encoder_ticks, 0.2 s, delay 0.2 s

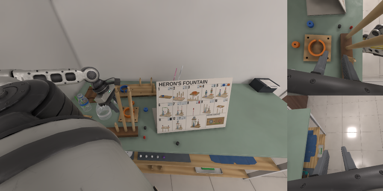R joints 73 103 -45 132 80 -94 63, 338 -446 403, 47 -33 -82, -57 -82 0, 31. L joints 96 119 -115 125 97 -59 -57, 251 398 160, 25 -35 -90, -84 -54 -2, 34. Torso joints 476. Base. Head 45 43. Camera 98 58 573, 51 51 -69, 71 -71 0
2877,3214,1536,3548,2957,984,2765,31,3138,3405,735,3471,3149,1379,1394,34,476,0,0,2048,2560,2542

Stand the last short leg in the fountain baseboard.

2877,3214,1536,3548,2958,984,2765,32,3105,3471,700,3517,3139,1334,1205,34,476,0,0,2048,2558,2542
